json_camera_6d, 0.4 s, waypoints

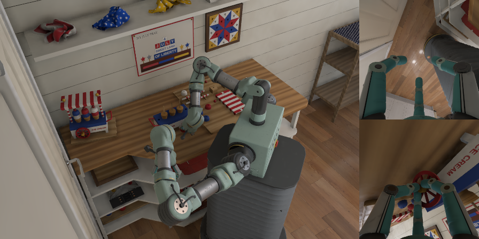R 46 51 1912, -14 22 97, -48 -87 13, 9, tips 0 -7 142, 14 4 145, -14 4 145. L -53 233 1392, 4 73 68, 1 -69 73, 60, tips 0 38 147, 33 -18 146, -33 -19 147. Base. Camera 1395, -4 -73 -68
{"right": {"position": [0.046, 0.051, 1.912], "rotation": [-0.867, 0.444, -0.227, -0.478, -0.869, 0.127], "gripper": 0.009, "thumb": [0.000, -0.007, 0.142], "index": [0.014, 0.004, 0.145], "middle": [-0.014, 0.004, 0.145]}, "left": {"position": [-0.053, 0.233, 1.392], "rotation": [-0.999, 0.024, 0.039, 0.012, -0.685, 0.728], "gripper": 0.060, "thumb": [0.000, 0.038, 0.147], "index": [0.033, -0.018, 0.146], "middle": [-0.033, -0.019, 0.147]}, "base": [0.000, 0.000, 0.000]}

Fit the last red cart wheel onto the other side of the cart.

{"right": {"position": [0.047, 0.052, 1.919], "rotation": [-0.860, 0.453, -0.235, -0.490, -0.861, 0.135], "gripper": 0.000, "thumb": [0.000, -0.007, 0.142], "index": [0.002, 0.002, 0.139], "middle": [-0.003, 0.002, 0.140]}, "left": {"position": [-0.053, 0.233, 1.391], "rotation": [-0.999, 0.024, 0.039, 0.012, -0.685, 0.729], "gripper": 0.060, "thumb": [0.000, 0.038, 0.146], "index": [0.033, -0.019, 0.146], "middle": [-0.033, -0.019, 0.146]}, "base": [0.000, 0.000, 0.000]}
